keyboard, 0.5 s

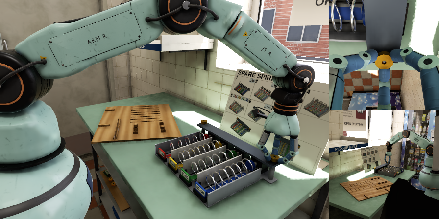R 339 361 546, 1 100 1, 100 -1 4, 21, tips 0 -19 146, 16 9 146, -16 9 146. Base. Camera 451, 0 35 94, 100 0 0

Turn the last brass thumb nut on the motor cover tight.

> e56 x15
